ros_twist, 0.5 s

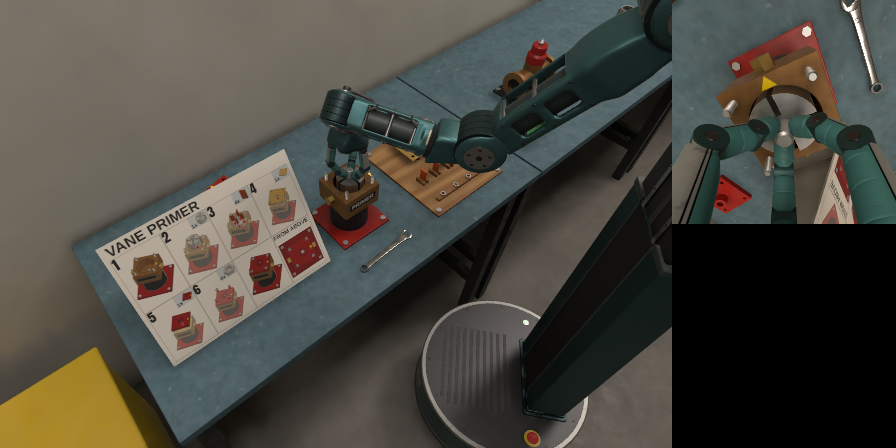R 531 -108 164, -1 -1 -100, 7 100 -1, 9, tips 0 -13 152, 12 7 152, -11 6 152. Base. Camera 395 659 950, 14 -60 -78, -98 -19 -2

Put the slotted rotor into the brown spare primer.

twist: {linear: {x: 0.000, y: 0.001, z: -0.026}, angular: {x: 0.00, y: 0.00, z: 0.00}}
gripper: {position: 0.014}
thumb: {thumb_x: 0.000, thumb_y: 0.000, thumb_z: 0.000}
index: {index_x: 0.000, index_y: 0.000, index_z: 0.000}
middle: {middle_x: 0.000, middle_y: 0.000, middle_z: 0.000}
cmd_vel: {linear: {x: 0.000, y: 0.000}, angular: {z: 0.000}}
